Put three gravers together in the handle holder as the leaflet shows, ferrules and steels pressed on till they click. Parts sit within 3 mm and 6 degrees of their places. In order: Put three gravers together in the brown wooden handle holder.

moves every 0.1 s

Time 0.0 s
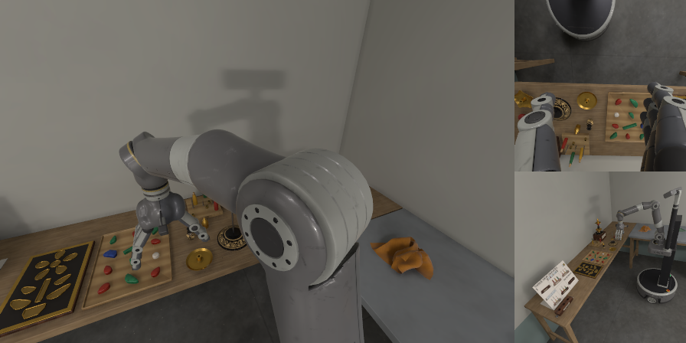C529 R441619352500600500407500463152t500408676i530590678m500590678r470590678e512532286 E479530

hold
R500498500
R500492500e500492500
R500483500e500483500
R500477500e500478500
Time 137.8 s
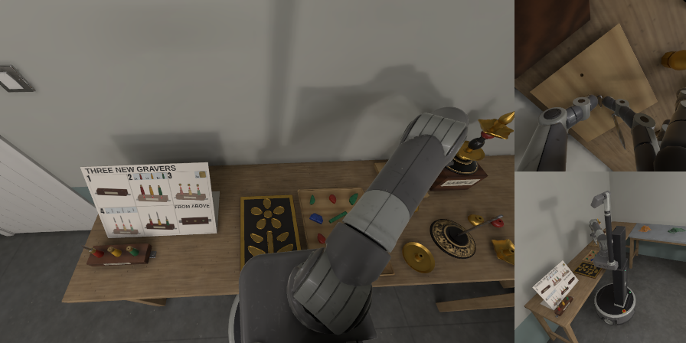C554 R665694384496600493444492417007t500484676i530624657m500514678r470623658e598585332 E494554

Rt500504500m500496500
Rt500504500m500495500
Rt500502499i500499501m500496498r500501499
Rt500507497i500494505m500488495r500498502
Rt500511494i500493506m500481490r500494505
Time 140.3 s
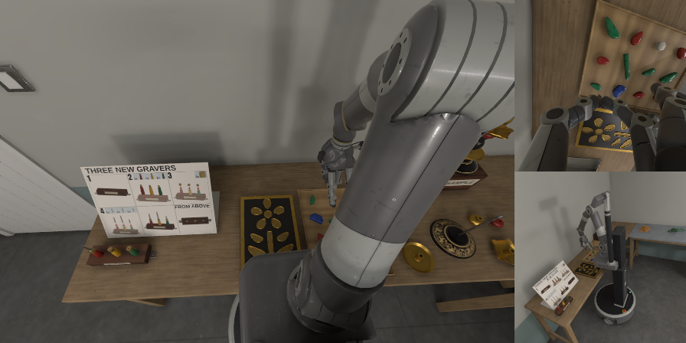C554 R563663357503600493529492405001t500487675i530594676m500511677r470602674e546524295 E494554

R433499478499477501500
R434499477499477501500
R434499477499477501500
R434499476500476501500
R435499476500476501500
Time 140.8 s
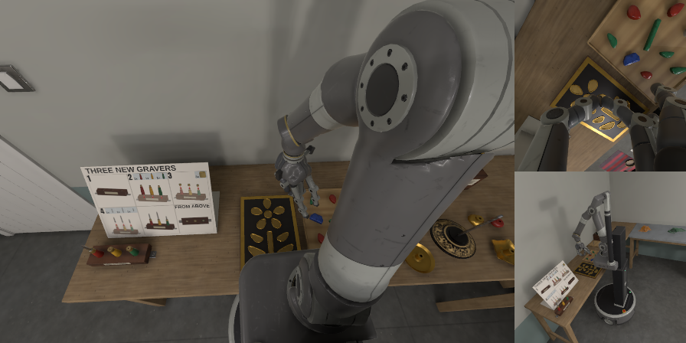C554 R530662345506600494565492424001t500487675i530594676m500511677r470602674e537520283 E494554

R435499475499476501500
R435500475499476501500
R435500475499477502500
R434500475499477502500
R433500476499478501500
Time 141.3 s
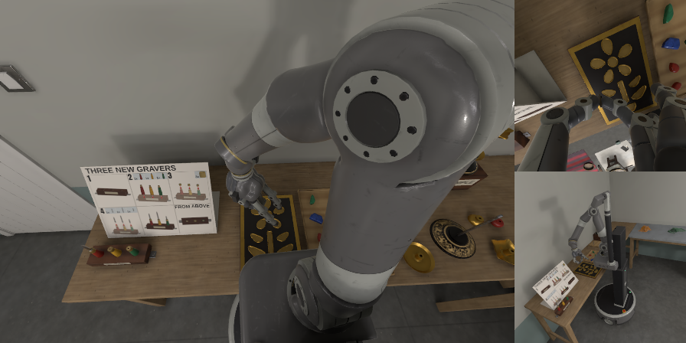C554 R491662330508600498593491465001t500487675i530594676m500511677r470602674e529520280 E494554

R433500478499478501500
R433500478499478501500
R432500478500479502500e479509523
R432500478500480502500
R432500480499481501500
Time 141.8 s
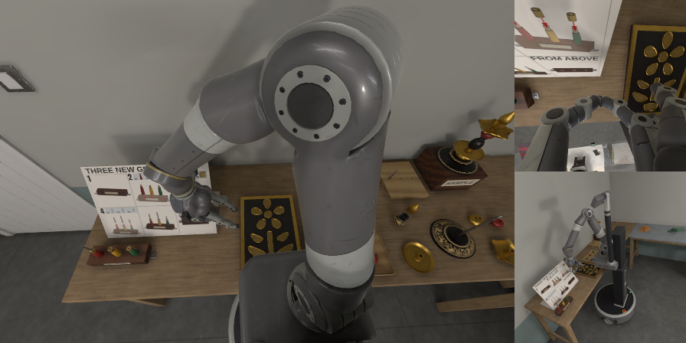C554 R454662317509600501600491504001t500487675i530594676m500511677r470602674e518524291 E494554

R432500480499481501500
R432501481500482501500
R433500481500483501500
R433500482500486501500
R433501482500492501500e457528510
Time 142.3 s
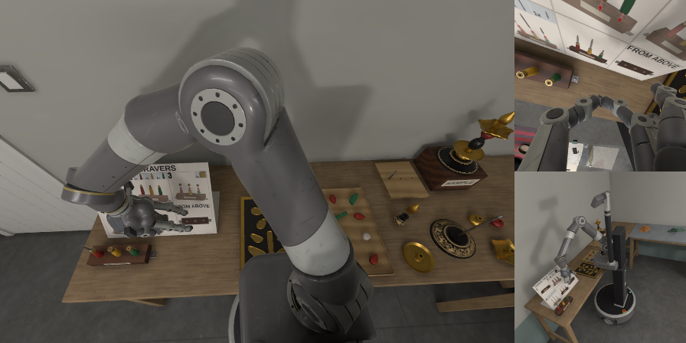C554 R417662307509600503594491534001t500487675i530594676m500511677r470602674e495536300 E494554

R435504482500497501500
R441509484
R452514487
R472516493
R488514498
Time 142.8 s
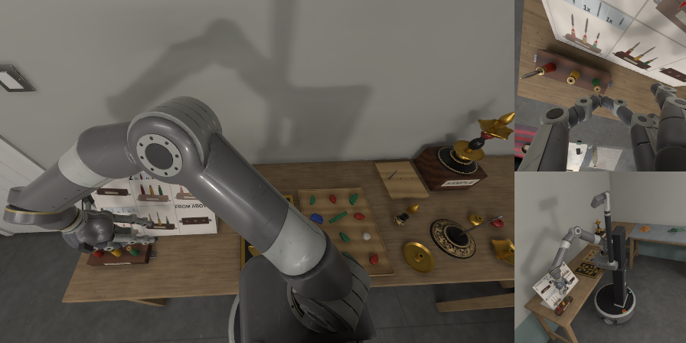C554 R393668300509600503593491536001t500487675i530594676m500511677r470602674e474552300 E494554

R497508501
hold
R500500500500500501500
R500500500500500501500
hold
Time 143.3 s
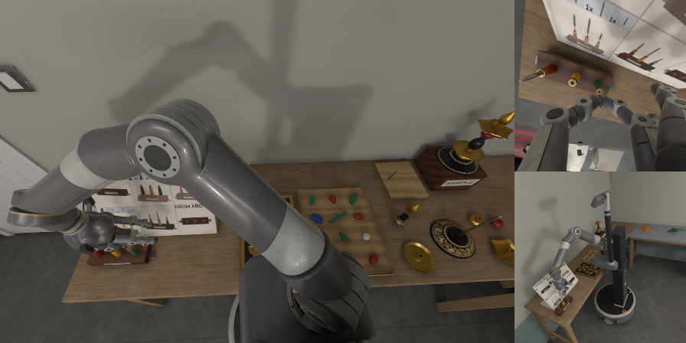C554 R392670300507600503593492535001t500487675i530594676m500511677r470602674e473553300 E494554

hold
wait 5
R502505501
R502510501
R502509500
R501506500
